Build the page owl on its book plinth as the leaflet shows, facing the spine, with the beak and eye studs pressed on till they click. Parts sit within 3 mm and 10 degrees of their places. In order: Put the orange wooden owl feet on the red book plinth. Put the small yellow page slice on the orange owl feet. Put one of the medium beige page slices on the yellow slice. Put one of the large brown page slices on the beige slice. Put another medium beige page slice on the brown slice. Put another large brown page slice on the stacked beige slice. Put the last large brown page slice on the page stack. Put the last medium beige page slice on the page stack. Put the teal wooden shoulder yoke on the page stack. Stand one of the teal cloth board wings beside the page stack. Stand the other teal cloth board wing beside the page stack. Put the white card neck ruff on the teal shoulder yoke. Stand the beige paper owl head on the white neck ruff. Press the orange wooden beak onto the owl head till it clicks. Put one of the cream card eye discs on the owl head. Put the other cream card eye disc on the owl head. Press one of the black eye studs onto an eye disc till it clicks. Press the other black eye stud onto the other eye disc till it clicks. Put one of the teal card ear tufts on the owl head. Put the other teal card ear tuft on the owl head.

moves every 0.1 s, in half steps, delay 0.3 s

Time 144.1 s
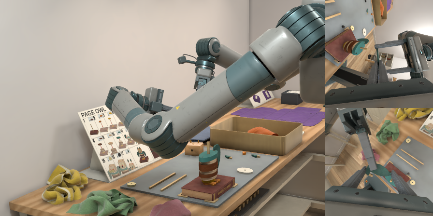C512 R524604673478591464500537593094e605575740 L522600670589534532521409537004e499588572

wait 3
R503496500
R504494501
R506486505
R508476509
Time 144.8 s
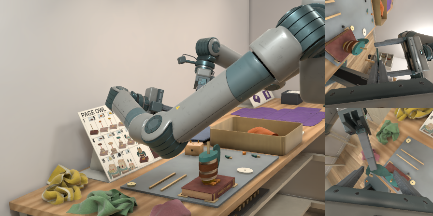C512 R523604673478590464500537593111e605575740 L522600670589534532521409537004e499588572

R510464513 L502498497497498500500
R512458514 L502498497493494500500
R517462518501502498500 L504500495480484500500
R521470521501504496500 L506502495461472498500
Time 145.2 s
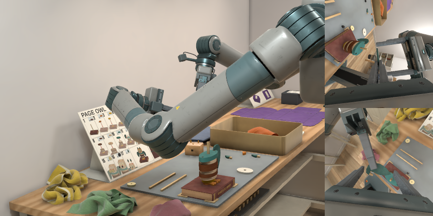C512 R524602674478591464500537593111e605574741 L522600670589534532521409537004e499588572

R535482534500510490500 L507504490444456498500
R552490550501516483500 L509504489431444495500
R569496568503522477500 L507504488426434491500
R582498580505528471500 L510504487427428487500
